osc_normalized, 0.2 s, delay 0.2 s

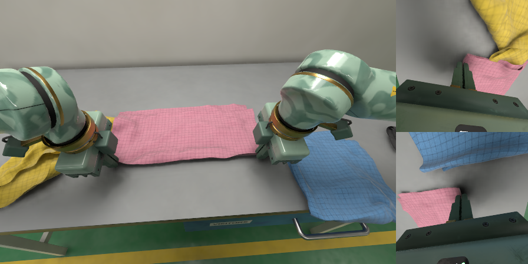R 491 -153 166, 20 3 -98, -98 -5 -20, 2. L 468 200 164, 21 1 -98, 98 6 21, 2. Base. Head 0 48. Camera 268 0 488, 67 0 -74, 0 -100 0

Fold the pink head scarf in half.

[-0.016, -0.005, 0.001, 0.000, 0.000, 0.000, 0.69, -0.024, -0.001, 0.000, 0.000, 0.000, 0.000, 0.69, 0.000, 0.000, 0.000, 0.000, 0.000]
